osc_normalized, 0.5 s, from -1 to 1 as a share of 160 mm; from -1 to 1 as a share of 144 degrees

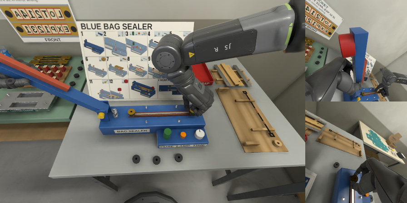R 420 -166 85, 1 0 -100, -42 -91 0, 9, tips 14 30 124, 15 63 125, 7 44 64, -10 42 56, -22 41 51. L 432 270 242, -3 -99 -17, -100 3 0, 16, tips 15 -25 124, 15 -66 126, 6 -45 62, -10 -43 55, -22 -41 51. Base. Head -4 40. Camera 166 -3 446, 63 -6 -77, -7 -100 1

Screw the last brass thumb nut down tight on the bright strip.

[0.004, -0.003, -0.002, -0.003, 0.000, -0.443, 1.00, 0.000, 0.000, 0.000, 0.000, 0.000, 0.000, 0.000, 0.000, 0.000, 0.000, 0.000, 0.000, 0.000, 0.000, 0.000, 0.002, -0.003, 0.000, 0.000, 0.000, 0.000, 0.98, 0.000, 0.000, 0.000, 0.000, 0.000, 0.000, 0.000, 0.000, 0.000, 0.000, 0.000, 0.000, 0.000, 0.000, 0.000, 0.000, 0.000, 0.000, 0.000, 0.000]
